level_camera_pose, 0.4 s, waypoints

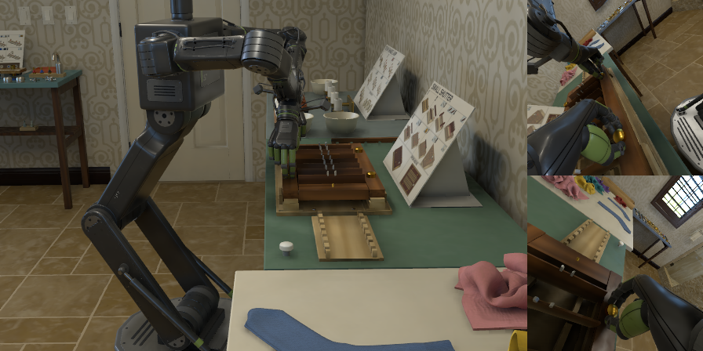R 63 521 1688, 0 100 -1, -19 -1 -98, 18, tips 15 30 124, 24 63 125, 6 64 125, -10 40 62, -21 40 56. L 65 520 1941, 0 100 -2, -3 2 100, 18, tips 15 -28 124, 24 -62 125, 6 -61 125, -10 -40 64, -21 -39 58. Base. Camera 588, -1 30 95, 100 2 0
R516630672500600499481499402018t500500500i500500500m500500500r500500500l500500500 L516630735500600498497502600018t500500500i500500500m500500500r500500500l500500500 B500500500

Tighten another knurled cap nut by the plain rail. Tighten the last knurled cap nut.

R516630672500600499454498411003t501511497i499495499m499494498r500501496l500500497 L516630736500600499526501596003t501489497i499508498m500505498r500500495l501499497 B500499500
